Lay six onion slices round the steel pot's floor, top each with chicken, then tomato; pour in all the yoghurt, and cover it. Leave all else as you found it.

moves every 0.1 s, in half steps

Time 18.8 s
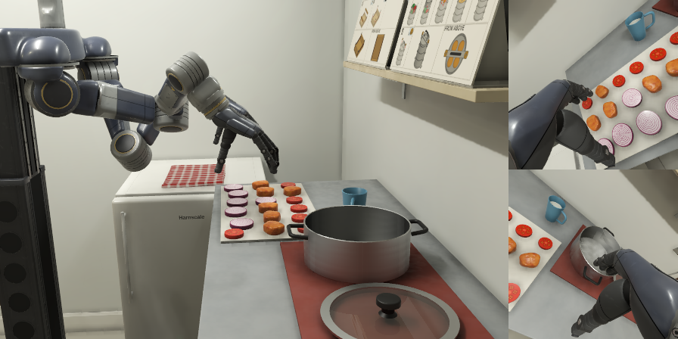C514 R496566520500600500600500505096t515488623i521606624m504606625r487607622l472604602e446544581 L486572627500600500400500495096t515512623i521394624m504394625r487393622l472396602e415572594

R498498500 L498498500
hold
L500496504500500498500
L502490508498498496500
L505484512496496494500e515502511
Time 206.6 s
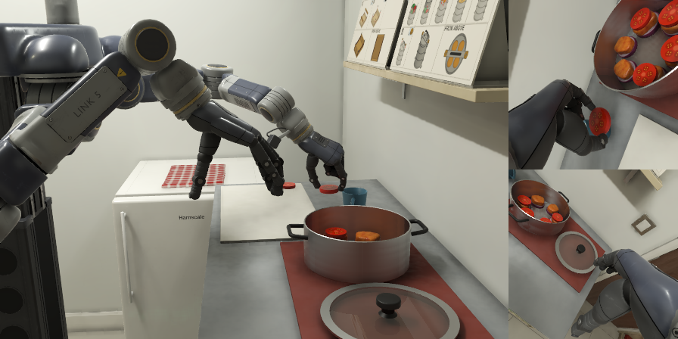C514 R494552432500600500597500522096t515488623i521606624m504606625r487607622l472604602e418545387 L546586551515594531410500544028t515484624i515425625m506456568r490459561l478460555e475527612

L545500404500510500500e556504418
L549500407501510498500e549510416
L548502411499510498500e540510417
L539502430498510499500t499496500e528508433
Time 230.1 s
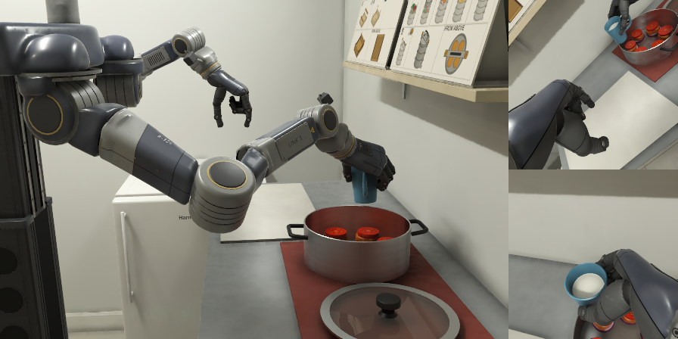C514 R563576529506580560600495497053t515513625i521582626m504580626r488575622l473578609e488556436 L487552583500600500401500512036t515488625i515419626m506457574r490460566l479461560e405521638

R490494411481494493500e480490443
R490492411481494495500e479486445
R492494411481494495500e478486449
R491496415481494493500e475490452
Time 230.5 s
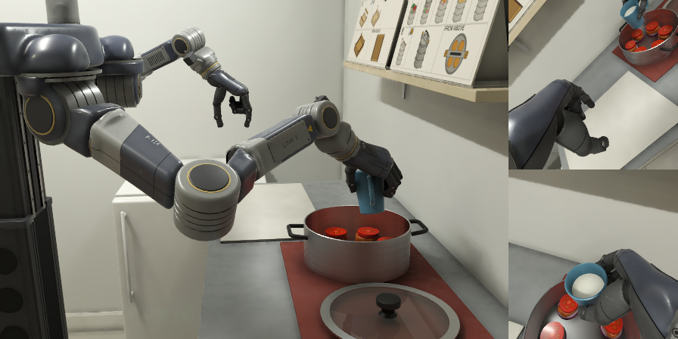C514 R561575509508587548599490502053t515513625i521582626m504580626r488575622l473578609e483553423 L487552583500600500401500512036t515488625i515419626m506457574r490460566l479461560e405521638

R491494423483494494500t501519497r500499500l500499500e476490457
R493494440486496496500e483490469
R496496460490496497500e489492480
R497496481
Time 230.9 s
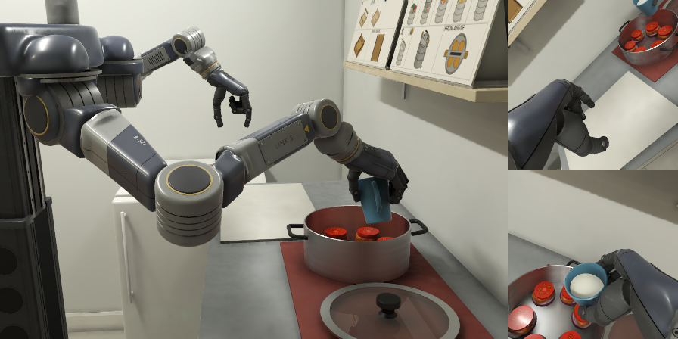C514 R561575495510591539599487507053t515513625i521582626m504581626r488574622l472577609e478552416 L487551583500600500401500512036t515488625i515419626m506457574r490460566l479461560e405521638

R498498493498500499500
hold
hold
hold
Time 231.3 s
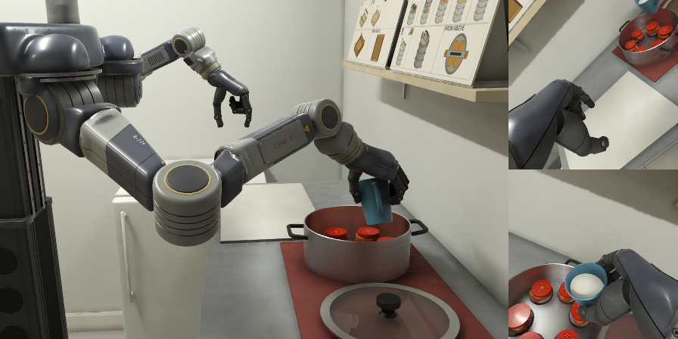C514 R561575495510592539599486508053t515513625i521582626m504581626r488574622l472577609e478552415 L487552583500600500401500512036t515488625i515419626m506457574r490460566l479461560e405521638

hold
R498500499491500496500
R498504499482500491500
R495508503474500489500
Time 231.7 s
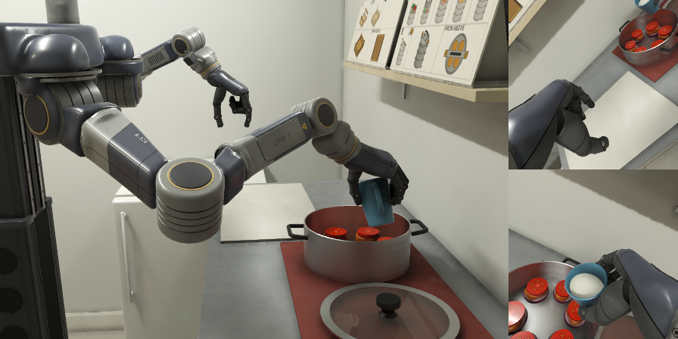C514 R561576494514594530598483509053t515513625i521582626m504581626r488574622l472577609e479551416 L487551583500600500401500512036t515488625i515419626m506457574r490460566l479461560e405521638

R495510503468500488500
R495510503467500485500
R495512503469500486500e519480515
R495512505468500488500
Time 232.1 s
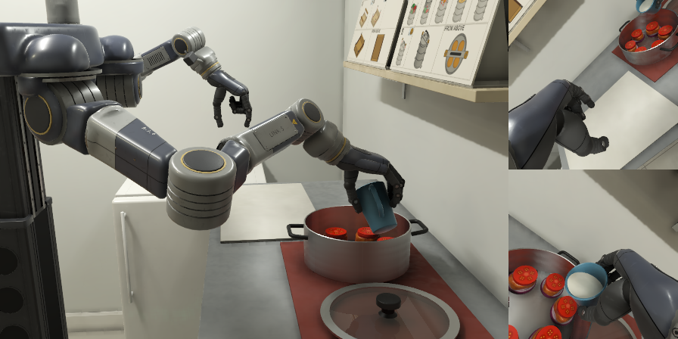C514 R561579494524597507596476514053t515513625i521582626m504581626r488574622l472577609e482547419 L487552583500600500401500512036t515488625i515419626m506457574r490460566l479461560e405521638

R495508503470500488500
R495504505472500489500
R495500505474500489500
R495498505476500490500
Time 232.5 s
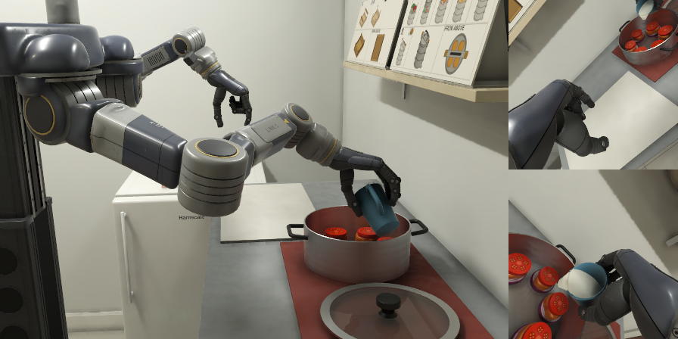C514 R560580495532594487594471519053t515513625i521582626m504581626r488574622l472577609e486545423 L487551583500600500401500512036t515488625i515419626m506457574r490460566l479461560e405521638

R495498505476500490500
R495500505475500492500
R496500507477500492500e516486525
R496502507478500490500e516488527
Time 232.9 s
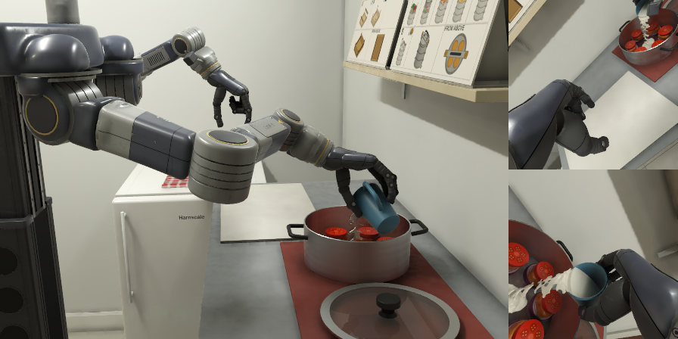C514 R560580496538588471592468525053t515513625i521582626m504581626r488574622l472577609e490542429 L487551583500600500401500512036t515488625i515419626m506457574r490460566l479461560e405521638

R495504505478500490500e514490526
R492508506478500490500
R494506507478500490500
R494504507477500492500
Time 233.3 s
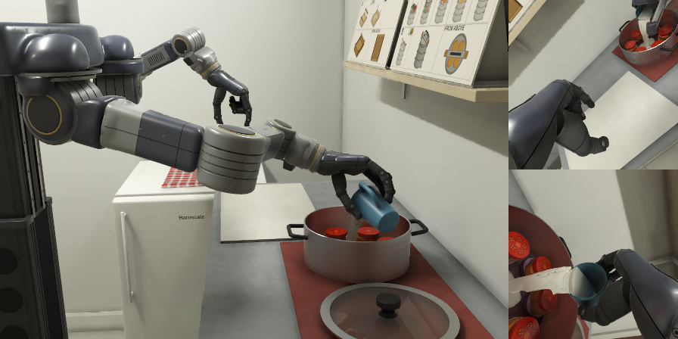C514 R560582497545578456589466530053t515514625i521582626m504581626r488574622l472577609e492541434 L487552583500600500401500512036t515488625i515419626m506457574r490460566l479461560e405521638

R494500507475500492500
R494500509476500490500
R491498510474500489500e512492534
R492498508474500489500e513488538
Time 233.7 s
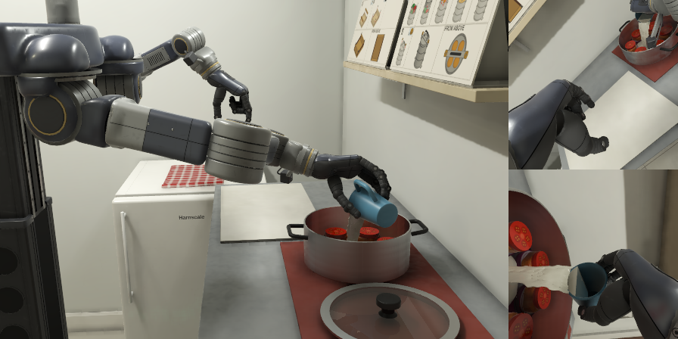C514 R559581499550565443586466537053t515514625i521582626m504581626r488574622l472577609e495540441 L487552583500600500401500512036t515488625i515419626m506457574r490460566l479461560e405521638

R494496509472500489500
R493496511470500488500
R493496513468500488500
R490498514466500487500
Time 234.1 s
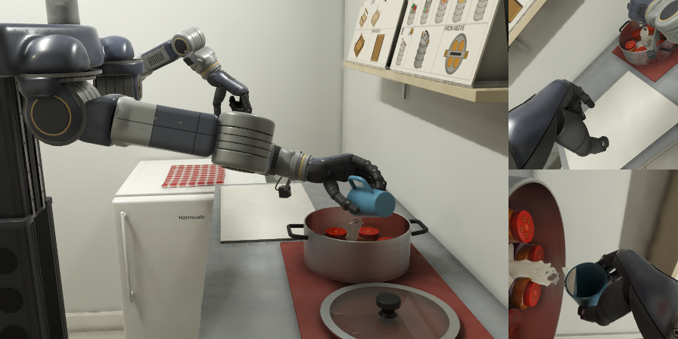C514 R558580501555545430583467545053t515514625i521582626m504581626r488574622l472577609e497538450 L487551583500600500401500512036t515488625i515419626m506457574r490460566l479461560e405521638

R490498514467500485500
R493498513467500485500
R493500513465500485500e500500548
R491502512464500487500e499502551
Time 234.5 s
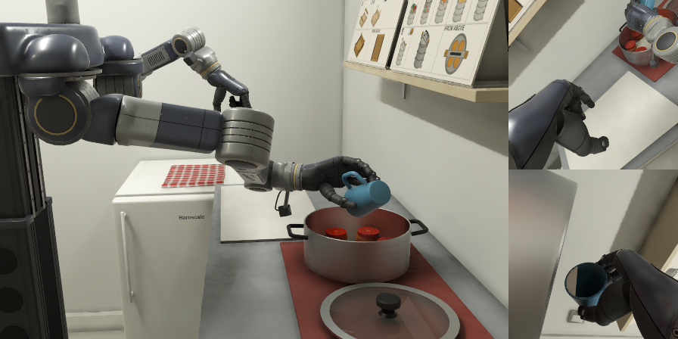C514 R557579504559518421580471553053t515514625i521582626m504581626r488574622l472577609e497539461 L487551583500600500401500512036t515488625i515419626m506457574r490460566l479461560e405521638

R491502512466500487500
R493502511474500489500
R494500507482500491500
R496500501489500495500
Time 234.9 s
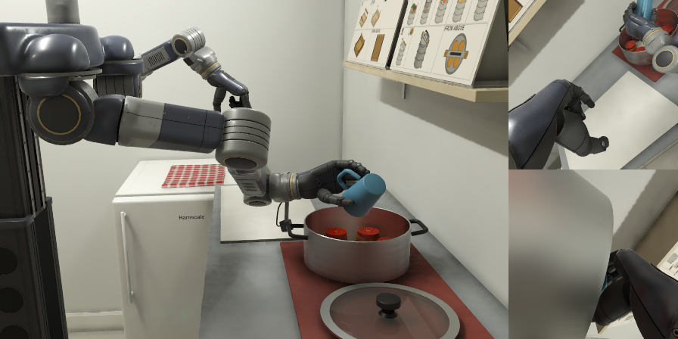C514 R556579507560499420578475558053t515514625i521582626m504581626r488574622l472577609e496541468 L487552583500600500401500512036t515488625i515419626m506457574r490460566l479461560e405521638

hold
hold
hold
hold
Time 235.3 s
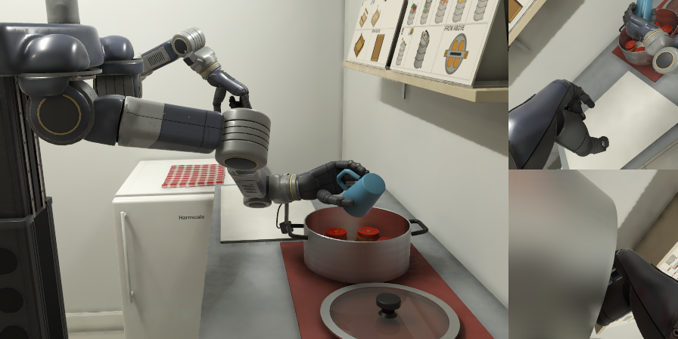C514 R556579506560498420578475558053t515514625i521582626m504581626r488574622l472577609e496541468 L487552583500600500401500512036t515488625i515419626m506457574r490460566l479461560e405521638

hold
hold
hold
hold
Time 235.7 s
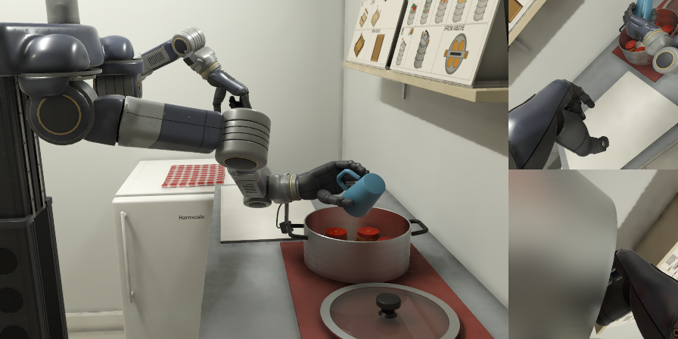C514 R556579506560499420578475558053t515514625i521582626m504581626r488574622l472577609e496541468 L487552583500600500401500512036t515488625i515419626m506457574r490460566l479461560e405521638

hold
hold
hold
hold
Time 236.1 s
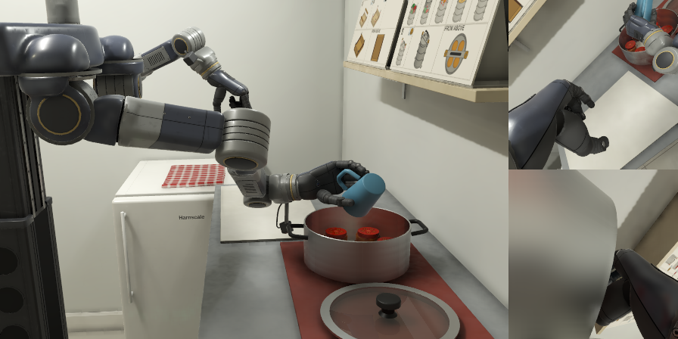C514 R556579506560499420578475558053t515514625i521582626m504581626r488574622l472577609e496541468 L487552583500600500401500512036t515488625i515419626m506457574r490460566l479461560e405521638

hold
hold
R500498494509500504500
R501496488521500507500
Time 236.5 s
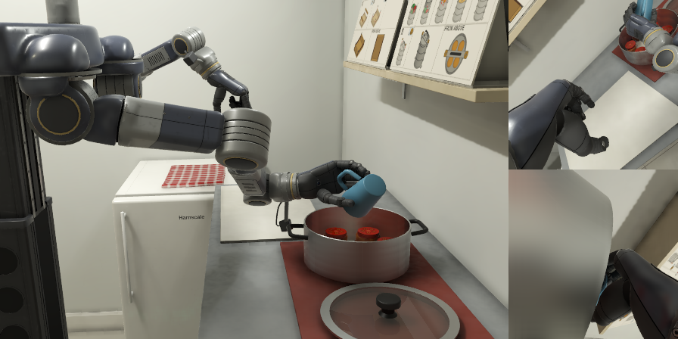C514 R556579506560504420578474557053t515514625i521582626m504581626r488574622l472577609e496541468 L487552583500600500401500512036t515488625i515419626m506457574r490460566l479461560e405521638

R502494484528500511500
R503494482534500513500
R505496481536500513500e503488457
R505498481535500515500
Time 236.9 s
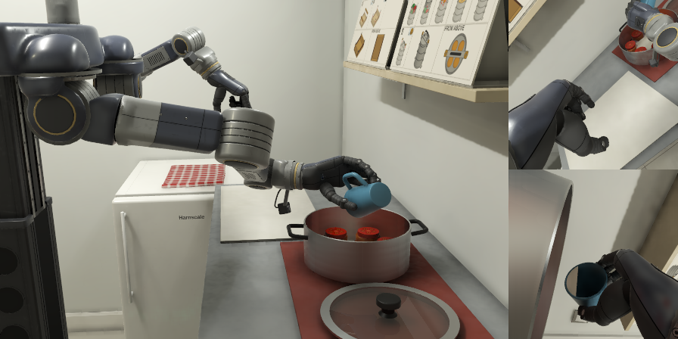C514 R557580503558529424581469550053t515514625i521582626m504581626r488574622l472577609e497539459 L487551583500600500401500512036t515488625i515419626m506457574r490460566l479461560e405521638

R505498483537500516500
R505498483538500514500
R505500481536500513500
R505502481536500513500e492502452
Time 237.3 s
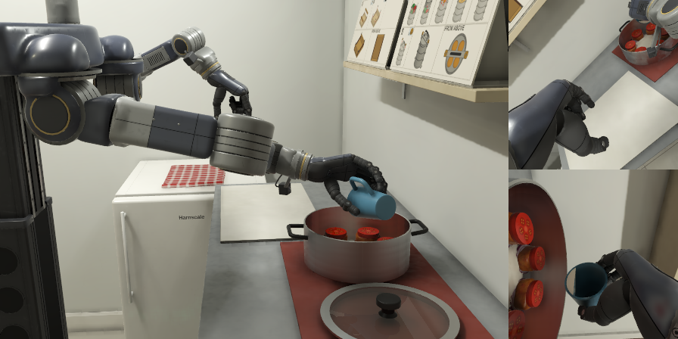C514 R558581500554552434584466542053t515514625i521582626m504581626r488574622l472577609e496539448 L487552583500600500401500512036t515488625i515419626m506457574r490460566l479461560e405521638

R503502482536500513500e490502452
R502498484536500513500e488502451
R504498485535500515500
R505494483535500515500
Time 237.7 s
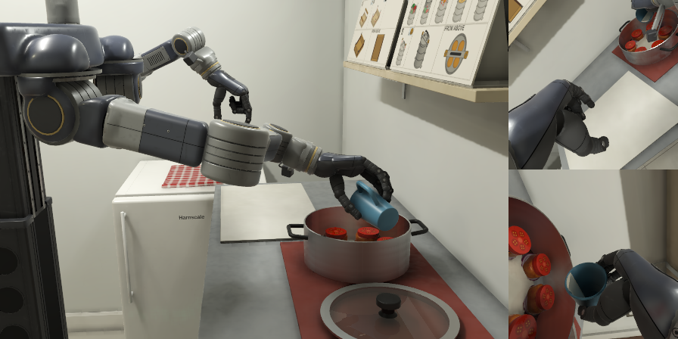C514 R559582497545576454589466532053t515514625i521582626m504581626r488574622l472577609e494539438 L487552583500600500401500512036t515488625i515419626m506457574r490460566l479461560e405521638

R504492485538500514500
R504488485538500514500
R502488486535500515500
R502492486535500515500e479508461
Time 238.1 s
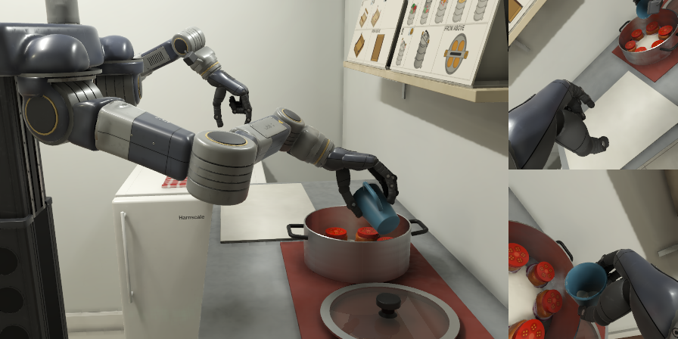C514 R560580495535591477592470523053t515514625i521582626m504581626r488574622l472577609e489542428 L487551583500600500401500512036t515488625i515419626m506457574r490460566l479461560e405521638

R503496488536500513500
R503496488536500513500
R501492490538500514500
R500486492538500514500
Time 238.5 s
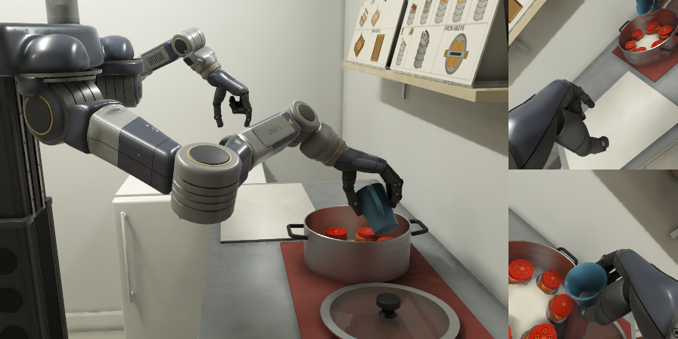C514 R561579494525597503596475515053t515514625i521582626m504581626r488574622l472577609e484546421 L487551583500600500401500512036t515488625i515419626m506457574r490460566l479461560e405521638

R500484492536500513500e481510478
R500484494535500515500
R499484496535500515500
R498486506536500513500
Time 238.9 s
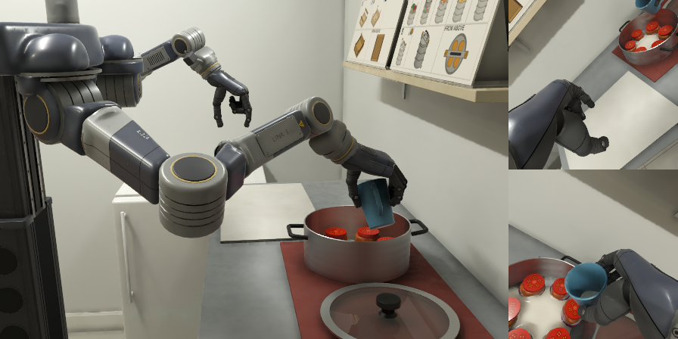C514 R561576495514595529598483509053t515514625i521582626m504581626r488574622l472577609e480549416 L487551583500600500401500512036t515488625i515419626m506457574r490460566l479461560e405521638

R501490535534504513500
R505494569532506512500e520516536
R506500597529506509500e530514553
R505502607527508509500e533514564
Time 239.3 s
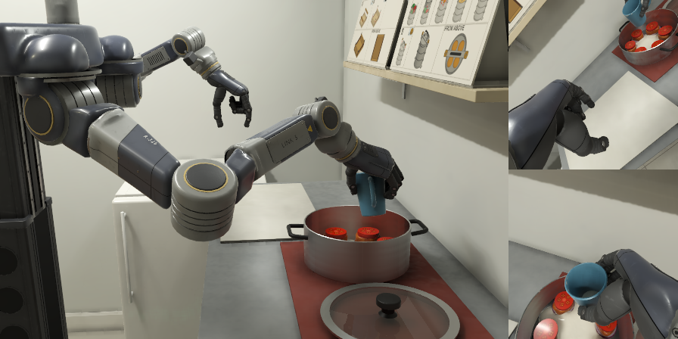C514 R562575512507586550600490502053t515514625i521582626m504581626r488574622l472577609e483553423 L487551583500600500401500512036t515488625i515419626m506457574r490460566l479461560e405521638

R505504609525508507500e531514570
R505504607525508507500e527512573
R505504607525508507500e525510579
R505506607523508506500e520510582
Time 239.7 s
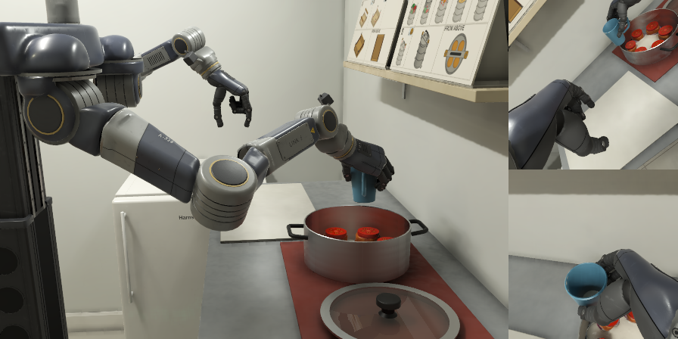C514 R563576536506576565600497495053t515514625i521582626m504581626r488574622l472577609e489556439 L487551583500600500401500512036t515488625i515419626m506457574r490460566l479461560e405521638

R505518607517508505500e517508585
R504530604512506503500e512504588
R505542600508506502500e507502591
R505552594504508501500
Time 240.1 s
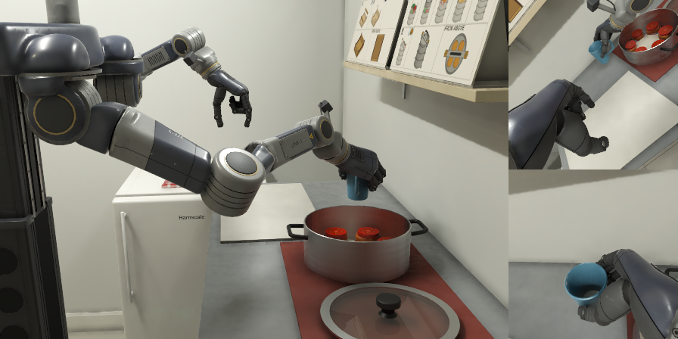C514 R564582557506571570600501491053t515514625i521582626m504581626r488574622l472577609e491557458 L487552583500600500401500512036t515488625i515419626m506457574r490460566l479461560e405521638

R502564579501506498500
R500572562499504498500
R502572533
R500562508
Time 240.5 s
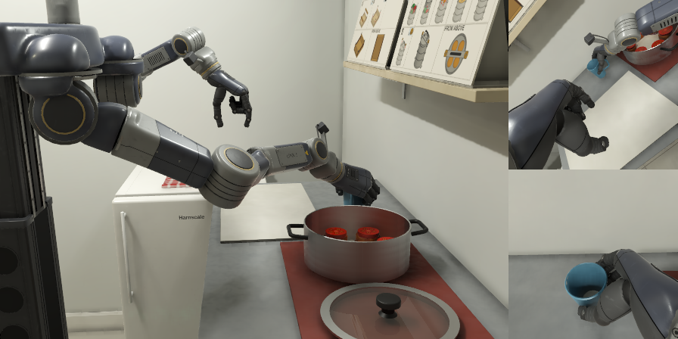C514 R565598572508571570599500488053t515514625i521582626m504581626r488574622l472577609e489559474 L487552583500600500401500512036t515488625i515419626m506457574r490460566l479461560e405521638

R500544494
R497526495t501514498i500492499m500494499
R499512496t500505500i500497500m500498500
Rt500499500i500501500m500501500r500501500l500501500
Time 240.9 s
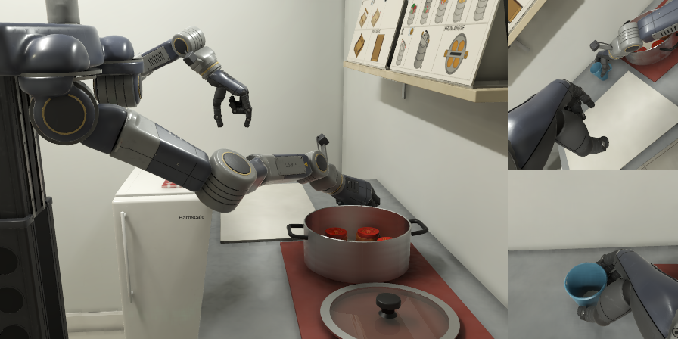C514 R565605571509571570599500488054t516513625i521583625m503581626r488574622l472577609e487561476 L487551583500600500401500512036t515488625i515419626m506457574r490460566l479461560e405521638

Rt500498500i500502500m500502500r500503500l500503500
Rt500497500i500503500m500504500r500504500l500504500
Rt500496500i500504500m500505500r500505500l500505500
R497498497t500490500i500509500m500509500r500515500l501512499
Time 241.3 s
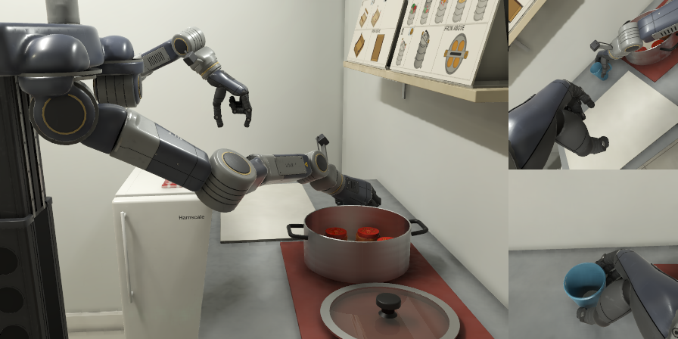C514 R565605571509571570599500488061t515510625i521586626m503585626r488578622l472581609e487561476 L487552583500600500401500512036t515488625i515419626m506457574r490460566l479461560e405521638

Rt500492500i500506500
Ri500503500
Rl500502500
Rl499502499
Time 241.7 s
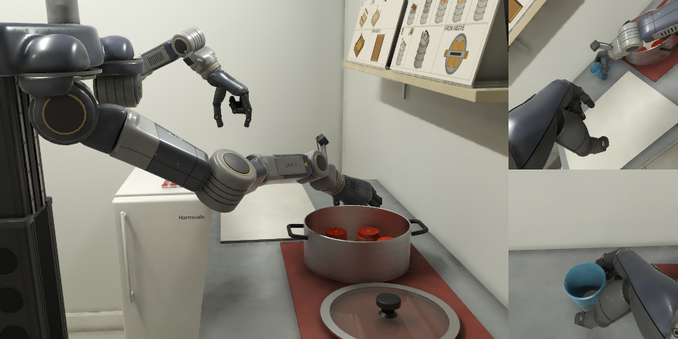C514 R565605571509571570599500488075t515502625i521592626m503592626r488591622l473592608e487561476 L487552583500600500401500512036t515488625i515419626m506457574r490460566l479461560e405521638

hold
Rt500501500
hold
hold
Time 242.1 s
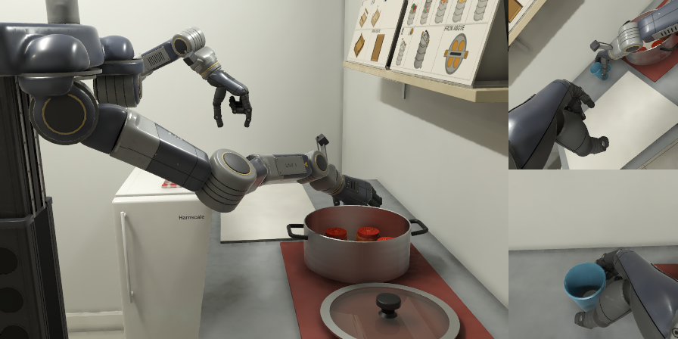C514 R565605571509571570599500488075t515502625i521592626m503592626r488591622l473590609e487561476 L487552583500600500401500512036t515488625i515419626m506457574r490460566l479461560e405521638

R496480483t500496500i500504500m501504500r500504500l499507497e507494479
R493462465e512496455
R492446452e511498443
R489438446t500504500i500496500m500496500r500496500l500495501e509498440
